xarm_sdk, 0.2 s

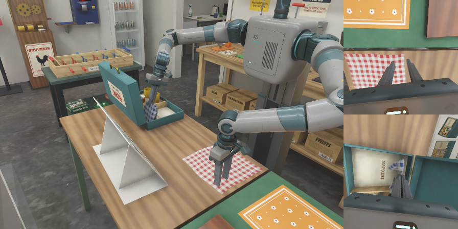R 581 -351 920, 31 1 -95, 95 5 31, 2. L 595 274 857, -2 0 -100, 98 19 -2, 42. Base. Camera 1138 751 1526, -47 -74 -48, -85 53 2
right.set_servo_cartesian([580.8, -351.2, 920.0, 161.7, 0.1, 92.7])
right.set_gripper_position(17)
left.set_servo_cartesian([594.7, 273.6, 857.2, -179.0, -0.3, 100.9])
left.set_gripper_position(279)
base.move(0.0, 0.0, 0.0)

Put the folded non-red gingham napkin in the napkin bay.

right.set_servo_cartesian([535.4, -352.5, 873.9, 160.3, 0.0, 92.7])
right.set_gripper_position(15)
left.set_servo_cartesian([594.1, 273.8, 857.5, -179.1, -0.3, 100.9])
base.move(0.1, -0.1, 0.0)
